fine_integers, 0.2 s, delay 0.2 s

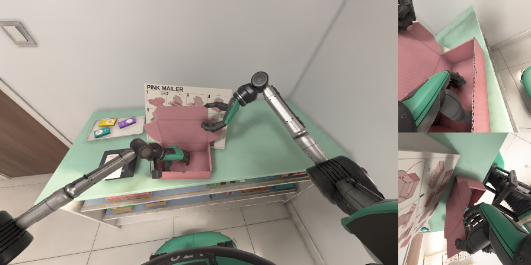R 515 -91 237, 28 94 -19, -50 -3 -86, 49, tips 15 14 124, 21 79 125, 4 79 125, -13 80 122, -27 82 109. L 433 37 17, 1 0 -100, -35 94 0, 76, tips 15 -2 125, 21 -92 126, 4 -93 125, -12 -95 121, -27 -96 107. Base. Head -8 42. Camera 120 -11 574, 68 -10 -73, -14 -99 1
51469,-9108,23737,-16318,6786,1477,4944,1468,1447,12395,2137,7869,12545,377,7913,12500,-1255,7995,12155,-2709,8186,10885,43277,3715,1673,-5608,30854,-42,7570,1508,-176,12452,2112,-9208,12555,438,-9284,12467,-1244,-9480,12146,-2748,-9578,10652,0,0,0,-1401,7323

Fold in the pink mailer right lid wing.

49988,-8764,23011,-16526,3158,-1966,4926,1473,1447,12395,2135,7884,12546,379,7865,12497,-1253,8033,12155,-2701,8185,10886,43159,3831,943,-5642,30889,97,7784,1504,-116,12512,2104,-9287,12553,393,-9316,12522,-1240,-9518,12142,-2744,-9609,10718,12,-10,0,-1395,7322
